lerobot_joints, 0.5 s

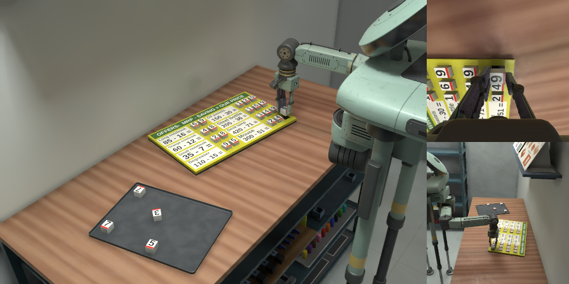R joints 84 99 -87 94 99 -93 110, 657 -317 64, 0 0 -100, -99 16 0, 30. Torso joints 612. Base. Camera -209 1060 1025, 55 -61 -57, -75 -65 -4
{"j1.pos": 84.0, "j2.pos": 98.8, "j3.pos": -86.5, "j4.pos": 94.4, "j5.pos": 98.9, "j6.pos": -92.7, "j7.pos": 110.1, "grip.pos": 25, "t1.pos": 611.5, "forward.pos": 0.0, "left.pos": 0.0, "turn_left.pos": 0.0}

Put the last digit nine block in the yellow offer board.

{"j1.pos": 84.1, "j2.pos": 97.9, "j3.pos": -87.0, "j4.pos": 94.5, "j5.pos": 98.5, "j6.pos": -92.4, "j7.pos": 110.5, "grip.pos": 21, "t1.pos": 611.7, "forward.pos": -0.2, "left.pos": -0.1, "turn_left.pos": 0.0}
